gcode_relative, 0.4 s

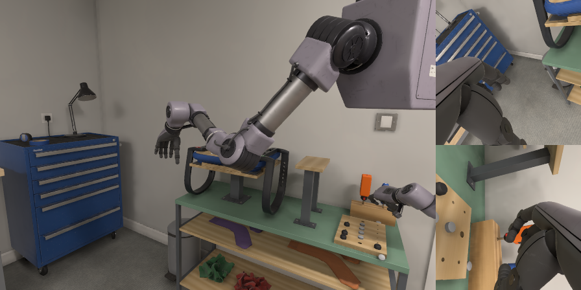R 165 -392 832, 21 -65 -73, 96 1 27, 19, tips 16 23 109, 23 70 110, 5 43 74, -11 40 66, -27 38 60. L 592 424 1038, 0 0 -100, -100 0 0, 96, tips 15 12 123, 26 -105 124, 5 -106 125, -16 -106 122, -40 -102 103. Base. Camera -336 730 1263, 86 -48 -17, -49 -87 2

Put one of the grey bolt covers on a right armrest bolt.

T1 G91 G1 X14.2 Y-22.5 Z-19.7 A-2.7 B1.4 C6.6 S19.0
